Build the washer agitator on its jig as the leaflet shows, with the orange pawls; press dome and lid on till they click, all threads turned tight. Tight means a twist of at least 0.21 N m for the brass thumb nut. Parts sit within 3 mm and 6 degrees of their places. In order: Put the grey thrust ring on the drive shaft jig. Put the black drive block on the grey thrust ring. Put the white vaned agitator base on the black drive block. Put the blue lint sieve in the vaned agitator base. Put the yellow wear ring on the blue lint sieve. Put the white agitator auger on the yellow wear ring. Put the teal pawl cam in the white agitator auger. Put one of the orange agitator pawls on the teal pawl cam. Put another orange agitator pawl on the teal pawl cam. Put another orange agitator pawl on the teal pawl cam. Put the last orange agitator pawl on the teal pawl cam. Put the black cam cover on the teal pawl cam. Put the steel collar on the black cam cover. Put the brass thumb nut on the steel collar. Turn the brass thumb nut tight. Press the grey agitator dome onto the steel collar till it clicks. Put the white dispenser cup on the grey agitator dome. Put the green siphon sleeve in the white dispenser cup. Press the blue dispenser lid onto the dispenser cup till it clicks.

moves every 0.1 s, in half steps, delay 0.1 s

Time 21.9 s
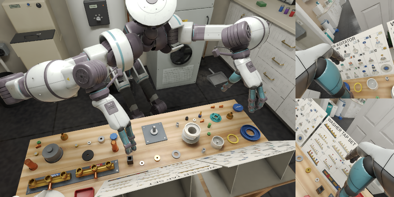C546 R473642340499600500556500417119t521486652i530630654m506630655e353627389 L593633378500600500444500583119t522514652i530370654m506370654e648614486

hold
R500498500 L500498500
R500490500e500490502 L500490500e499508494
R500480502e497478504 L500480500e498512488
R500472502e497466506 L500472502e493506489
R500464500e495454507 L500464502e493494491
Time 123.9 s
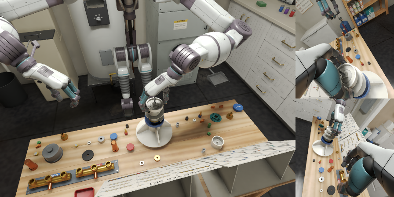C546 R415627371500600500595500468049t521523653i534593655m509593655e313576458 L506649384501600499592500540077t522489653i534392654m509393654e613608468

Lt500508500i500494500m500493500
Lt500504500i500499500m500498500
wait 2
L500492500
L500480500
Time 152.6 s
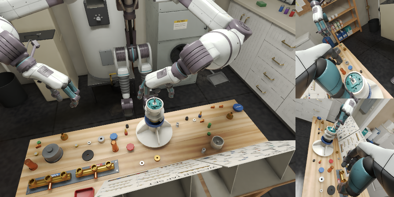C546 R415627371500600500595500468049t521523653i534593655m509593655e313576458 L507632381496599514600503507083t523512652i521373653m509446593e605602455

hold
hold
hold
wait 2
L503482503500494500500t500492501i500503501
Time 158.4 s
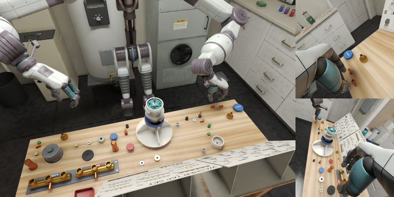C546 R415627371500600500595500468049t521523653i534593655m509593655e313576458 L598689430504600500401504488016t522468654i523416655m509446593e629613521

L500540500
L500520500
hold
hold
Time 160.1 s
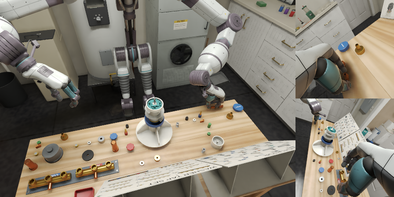C546 R415627371500600500595500468049t521523653i534593655m509593655e313576458 L598704431504600500401504486013t521465654i523419655m509446593e625619521

Lt500493499i500504500
Li500504500
L502502500i501504499m500500499
Lt501490497i502509497m500500496e501496494
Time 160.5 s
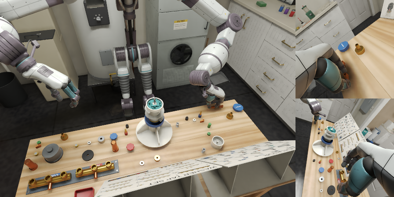C546 R415627371500600500595500468049t521523653i534593655m509593655e313576458 L598704431504600500401504486009t521462654i523421655m509446593e625619521

Lt501485495i502514495
Li502513496m500500496
Lt502485496i502514496m500500496
Lm500500496
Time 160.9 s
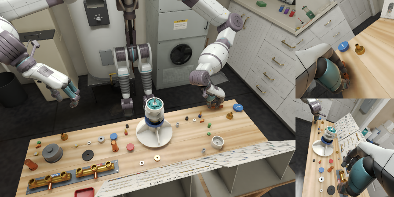C546 R415627371500600500595500468049t521523653i534593655m509593655e313576458 L599704431504600500401505486007t521461653i524422654m509446589e625619520

Lm500500496
hold
Lm500500496
hold
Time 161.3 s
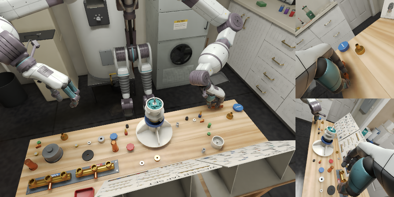C546 R415627371500600500595500468049t521523653i534593655m509593655e313576458 L599704431505600501401505486007t521461653i524422654m509445584e625619520

Lm500500496
L500494500
L500480500m500499497
L500466500500502500500
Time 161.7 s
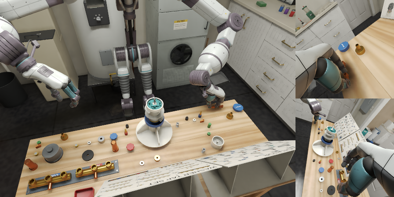C546 R415627371500600500595500468049t521523653i534593655m509593655e313576458 L599703431505600501401505486007t521461653i524422654m509445580e625619520

L498456500500504500500
L487442493500510500500
L473424485500520500500
L458414478500528500500e512472482
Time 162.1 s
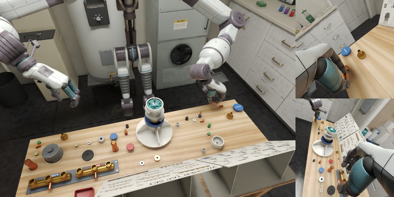C546 R415627371500600500595500468049t521523653i534593655m509593655e313576458 L597692430505600500400505491008t521461653i524422654m509444578e627615521

L445416472502532500500e508478473
L438422467502536500500e504486468
L434430466500538500500e502490467
L436436466500538500500
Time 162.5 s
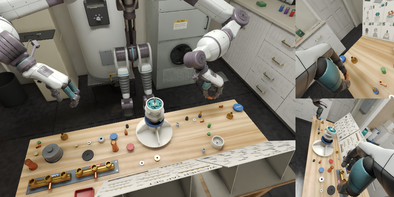C546 R415627371500600500595500468049t521523653i534593655m509593655e313576458 L583673423505600499402505520008t521461653i524422654m509444578e629610514

L436440468500540500500
L438446469500540502500
L438448469500538502500
L438450467500538502500
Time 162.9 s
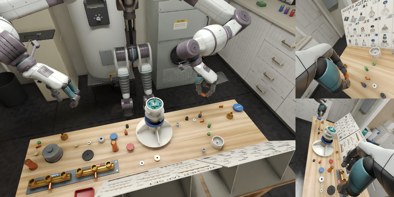C546 R415627371500600500595500468049t521523653i534593655m509593655e313576458 L569661416505600498412505547008t521461653i524422654m509444578e628609507

L438454469500538502500e497490462
L440456469500538500500e497488460
L438454467500540500500e493490459
L434454466500540502500e491492461
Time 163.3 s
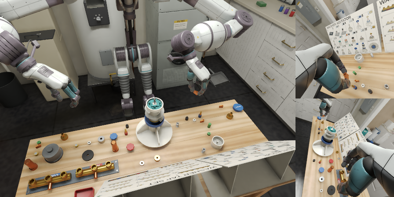C546 R415627371500600500595500468049t521523653i534593655m509593655e313576458 L558652410505600497426505568008t521461653i524422654m509444578e627608500

L434456466500538502500e489492458
L432458465500538502500e486494454
L431458463500538502500e485494451
L425456462500538502500e480494446
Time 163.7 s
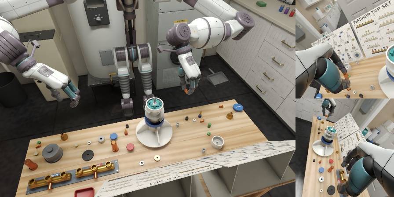C546 R415627371500600500595500468049t521523653i534593655m509593655e313576458 L541641402503600496452505588008t521461653i524422654m509444578e624606487

L420454458500538502500e476492439
L414456457500538502500e469492433
L410458454500536502500e462496427
L414466455500530502500e457498430
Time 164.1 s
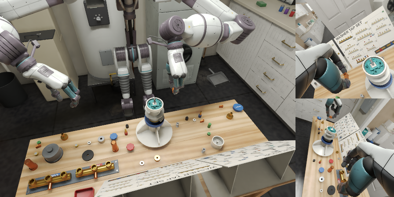C546 R415627371500600500595500468049t521523653i534593655m509593655e313576458 L526633394502600495475505597008t521461653i524422654m509444578e619605477

L423480459500524502500e459502439
L447504471500516502500
L477532486t503486496
L496546499
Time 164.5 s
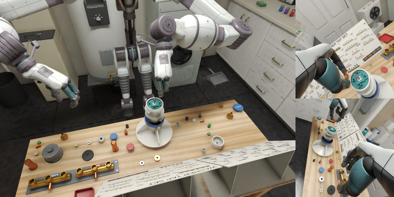C546 R415627371500600500595500468049t521523653i534593655m509593655e313576458 L511632386501600496490505599008t521461653i524422654m509444578e610607464

L501544502500500502500
L502530500
L500516500
L500504500
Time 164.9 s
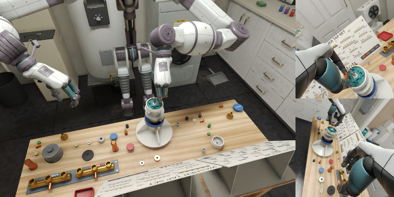C546 R415627371500600500595500468049t521523653i534593655m509593655e313576458 L511639386501600496490505599008t522461653i524422654m509444578e610610466

hold
hold
L502502499
L505504497502496500500
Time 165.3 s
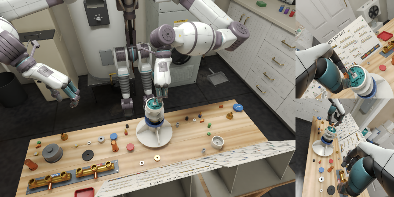C546 R415627371500600500595500468049t521523653i534593655m509593655e313576458 L512639386501600495490505599008t522461653i524422654m509444578e610610467

L507506498504494501500
L505506497
L504506499502498500500
L502508499
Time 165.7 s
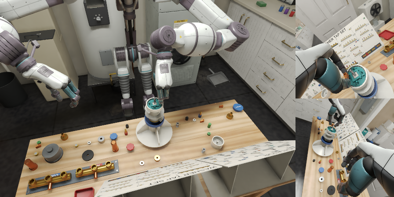C546 R415627371500600500595500468049t521523653i534593655m509593655e313576458 L513640386500600497487503599008t522461653i524422654m509444578e610610467

L500510500500498500500
L500510500
L500500500
hold
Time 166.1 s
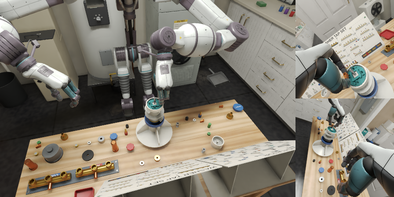C546 R415627371500600500595500468049t521523653i534593655m509593655e313576458 L513641386500600497486503599008t522461653i524422654m509444578e609611467

hold
hold
hold
hold
L500490500
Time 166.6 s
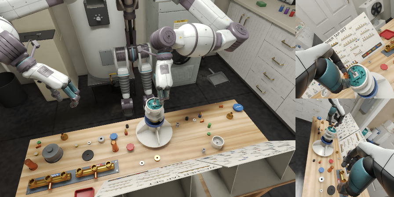C546 R415627371500600500595500468049t521523653i534593655m509593655e313576458 L513641386500600497486503599008t522461653i524422654m509444578e609611467

L500482500
L500484500
hold
hold
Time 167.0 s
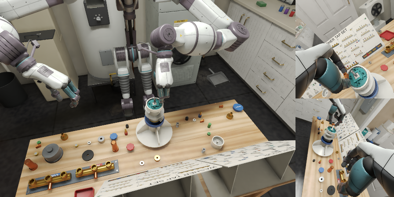C546 R415627371500600500595500468049t521523653i534593655m509593655e313576458 L513638386500600497486503599008t522461653i524422654m509444578e609610466

hold
hold
L500504502502500499500
L498508501
L498510500
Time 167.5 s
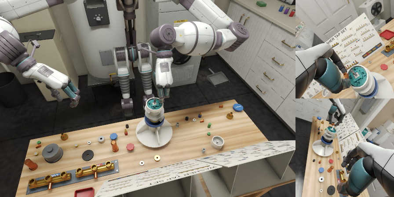C546 R415627371500600500595500468049t521523653i534593655m509593655e313576458 L513639386501600498486502599008t522461653i524422654m509444578e609610466

L498510500500500498500
L500510500
L500510500
L500510500
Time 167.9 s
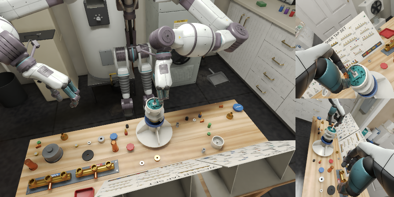C546 R415627371500600500595500468049t521523653i534593655m509593655e313576458 L513641386502600499486501599008t522461653i524422654m509444578e608611466

L500510500
L500510500
L500510500
hold
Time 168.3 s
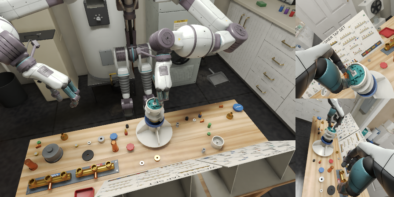C546 R415627371500600500595500468049t521523653i534593655m509593655e313576458 L512643386502600499486502599008t522461653i524422654m509444578e608612466

hold
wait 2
Rt500496501i499505501m500495497
Rt500485502i496518502m498479485
Rt500474501i493526501m498464461
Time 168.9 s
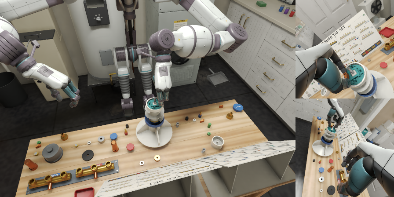C546 R415627371500600500595500468053t521518654i533599656m508585650e313576458 L512643386502600499486502599008t522461653i524422654m509444578e608612467

Rt501470498i491526498m500469450
Rt500476497i492520496m501484457
Ri494511496m501497481
Ri497505498m501498492
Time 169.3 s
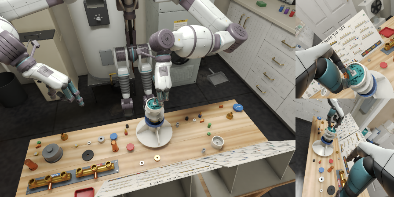C546 R415627371500600500595500468084t521487652i523628653m508555598e313576458 L512643386502600499486502599008t522461653i524422654m509444578e608612467

Rm500499495
hold
hold
hold
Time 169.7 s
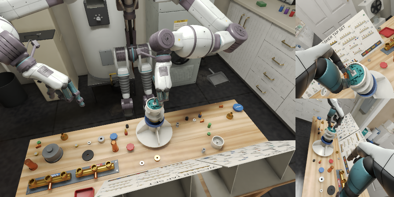C546 R415627371500600500595500468085t521486652i522629653m508554593e313576458 L512643386502600499486502599008t522461653i524422654m509444578e608612467

hold
Lt501490498i501511497
Lt500497499i500504499
Lt500501500i500499500
hold
Li500499500
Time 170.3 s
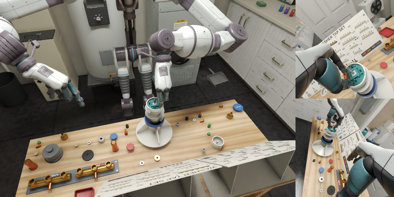C546 R415627371500600500595500468085t521486652i522629653m508554593e313576458 L512643386502600499486502599010t522463653i523421655m509444578e608612467

Lt500501500i500499500
Lt500503500i500497500
hold
Lt501503500
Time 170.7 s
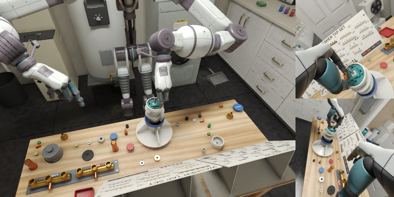C546 R415627371500600500595500468085t521486652i522629653m508554593e313576458 L512643386502600499486502599012t522464653i523418655m509444578e608612467

Lt500503500i500501500
R500496500t500507502i500492502 L500498500
R498482500500506500500t500511502i500488502 L500482500t500502500
R490468500500512500500t500513501i500486501 L500464500
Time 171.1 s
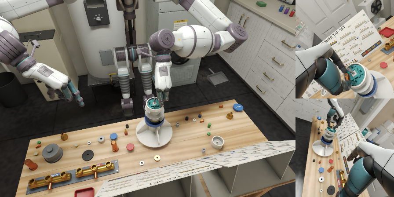C546 R415626371500600500595500467080t521489652i522625654m508554593e313576458 L512643386502600499486501599015t522467653i523419655m509444578e608612466

R468474496500522500500t500512500i500488500 L500448500i500499500m500501506e502474482
R448492496500530500500t500510500i500489500 L501444504t499500500m500502509e505470481
R438516493500534498500t500510500i500490500 L511440507502504500500m500501511
R440536494499536498500t500511500i500489500 L526444510502508500500i499499500
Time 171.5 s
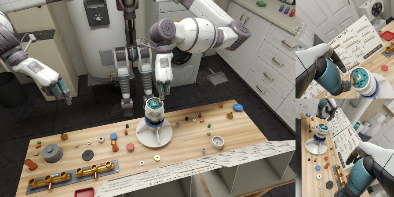C546 R405623370500600501586500448054t521506653i522607655m508554593e308564466 L513630387501600499487501599015t522467653i524418655m509446587e610606463

R448544496498538500500t500511500i500489500 L561460519500516500500m500499505
R456544496498540500500t500510500i500489500 L590478530500526500500
R462542497498538500500t500510500i500489500 L605488535502532500500m500500502
R464542497500538500500t500509500i501489500 L605492535501536502500e584440629
